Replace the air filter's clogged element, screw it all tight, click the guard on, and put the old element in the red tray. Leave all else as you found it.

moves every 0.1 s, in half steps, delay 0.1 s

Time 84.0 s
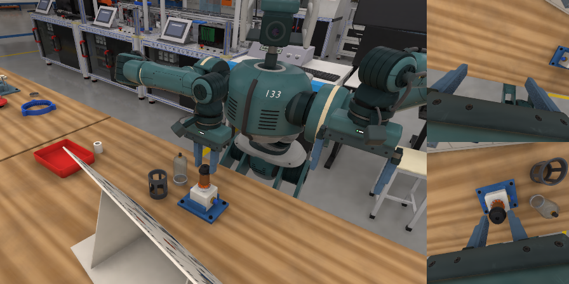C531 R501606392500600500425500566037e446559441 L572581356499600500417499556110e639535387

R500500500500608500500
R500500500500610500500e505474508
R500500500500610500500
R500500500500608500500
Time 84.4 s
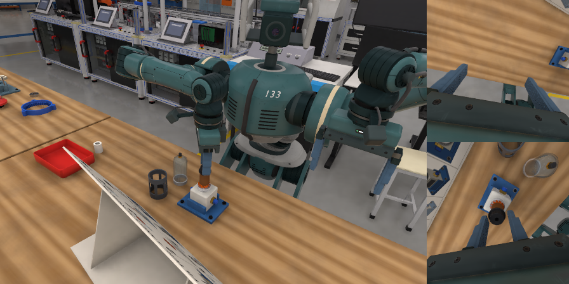C531 R501606392500600500508500600037e447553443 L572581356499600500417499556110e639535387

R500500500500608498500
R500498500498608498500e507472511
R500500502500608500500
R500500500500608500500
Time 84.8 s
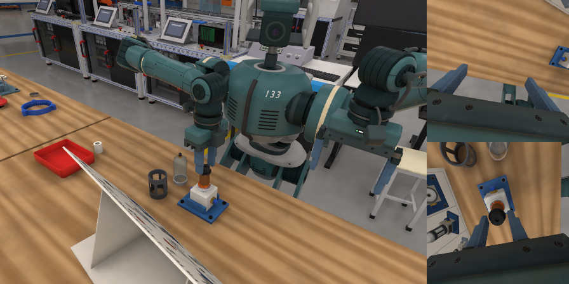C531 R501606392500600500578500563037e448548445 L571580356499600500417499556110e639535387

R500500500500608500500
R500500500500608500500
R500500500500608500500e515468509
R498500500500608500500
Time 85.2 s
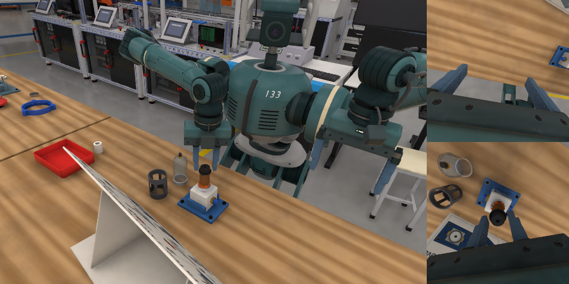C531 R501606392500600500599500487037e451542447 L571580356499600500417499556110e639535387

R498500500500608500500
R500500500500610500500
R500500500500608500500e523466512
R500500500500596500500
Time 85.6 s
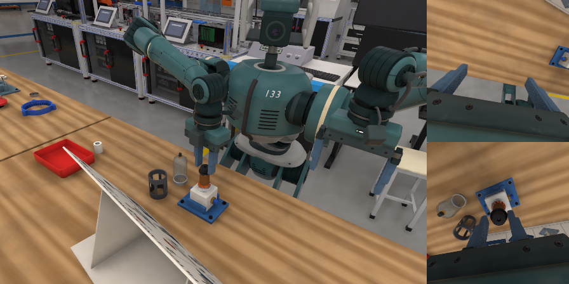C531 R501606392500600500558500419037e455535449 L571581356499600500417499556110e639535387

R500500502500578500463
R500500500500548500500
R500500500500518500500
hold
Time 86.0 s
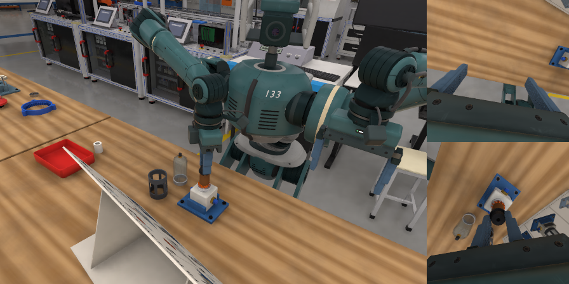C531 R502606391500600499523499403025e458532450 L572581356499600500417499556110e639535387

R498500504500496500500
R498500504502474500500
R500500504502446500500
R500500504500420500500
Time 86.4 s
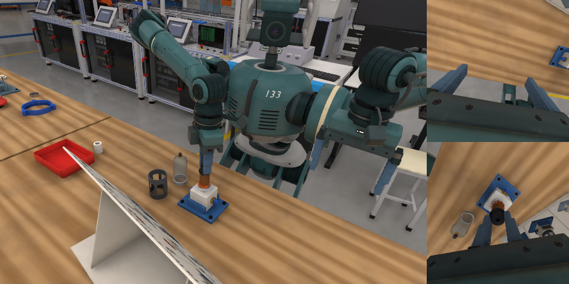C531 R501606391500600499541499409025e457534449 L572581356499600500417499556110e639535387

R500498504500400500500
R500498504500390500500
R500498504500388500500e480528493
R500498504500388502500
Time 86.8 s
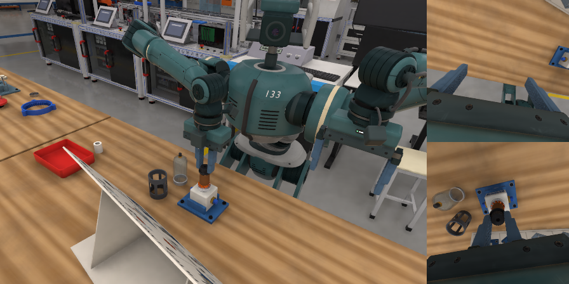C531 R501606391500600499593499462025e452540447 L571581356499600500417499556110e639535387

R500498504500388502500
R500496504502388500500
R500496504502390500500
R500496504500390502500e490522493
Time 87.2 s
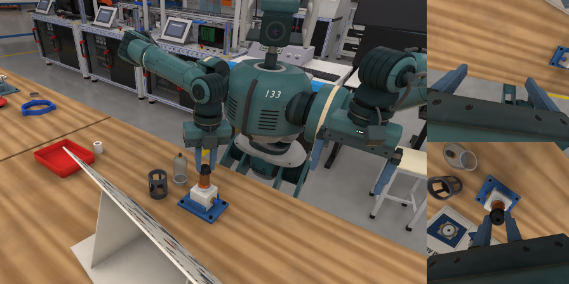C531 R501606391500600500591500542025e449547445 L571581356499600500417499556110e639535387

R500496504500388502500
R502496504500388502500
R502496504500388502500
R502494504500388502500
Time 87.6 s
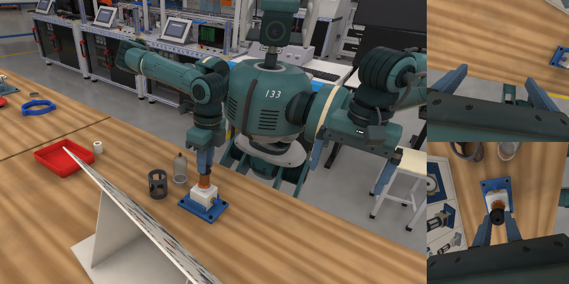C531 R501606391500600500532500595025e447552444 L571581356499600500417499556110e639535387

R502494504500388502500e496518494
R502494504500388500500
R502494504500388500500
R502494504500388500500
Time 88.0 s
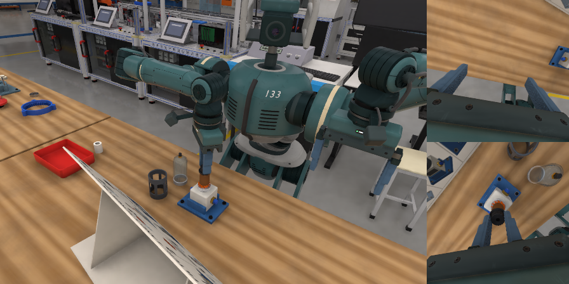C531 R501606391500600500453500588025e446557442 L571581356499600500417499556110e639535387

R502494504500388500500e498514496
R502492504500390502500
R502492504500388502500
R502492504500388500500
